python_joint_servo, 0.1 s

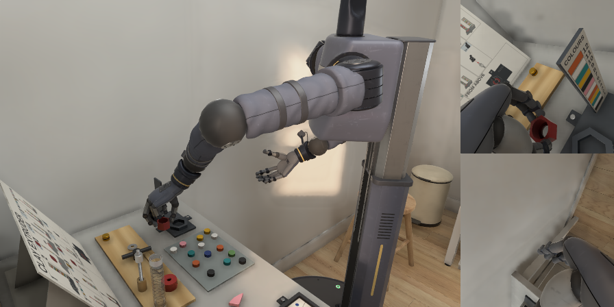R joints -60 19 -12 128 -69 -15 -125, 272 -201 96, 94 32 12, 20 -25 -95, 96, tips 15 -12 123, 21 106 124, 4 106 125, -13 107 122, -28 104 102. L joints 82 32 -122 96 34 -62 112, 563 172 63, 1 0 -100, -95 -31 -1, 31, tips 15 -23 124, 23 -69 125, 6 -69 125, -9 -40 57, -21 -40 52. Torso joints 727. Base. Camera 279 1027 638, 9 -92 -38, -100 -10 0
right.servo_j([-1.040, 0.336, -0.205, 2.226, -1.202, -0.262, -2.173])
right.gripper.move(0.096)
right.move_thumb(0.015, -0.012, 0.123)
right.move_index(0.021, 0.106, 0.124)
right.move_middle(0.004, 0.106, 0.125)
right.move_ring(-0.013, 0.107, 0.122)
right.move_little(-0.028, 0.104, 0.102)
left.servo_j([1.433, 0.557, -2.126, 1.684, 0.592, -1.086, 1.952])
left.gripper.move(0.031)
left.move_thumb(0.015, -0.023, 0.124)
left.move_index(0.023, -0.069, 0.125)
left.move_middle(0.006, -0.069, 0.125)
left.move_ring(-0.009, -0.040, 0.057)
left.move_little(-0.021, -0.040, 0.052)
torso.move(0.727)
base.move(0.000, 0.000, 0.000)

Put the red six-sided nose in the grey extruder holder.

right.servo_j([-1.038, 0.332, -0.204, 2.223, -1.205, -0.259, -2.171])
left.servo_j([1.420, 0.489, -2.115, 1.743, 0.589, -1.169, 1.995])
left.gripper.move(0.016)
left.move_thumb(0.017, -0.044, 0.119)
left.move_index(0.023, -0.057, 0.122)
left.move_middle(0.005, -0.058, 0.121)
left.move_ring(-0.010, -0.041, 0.057)
torso.move(0.728)
base.move(0.000, 0.000, -0.001)
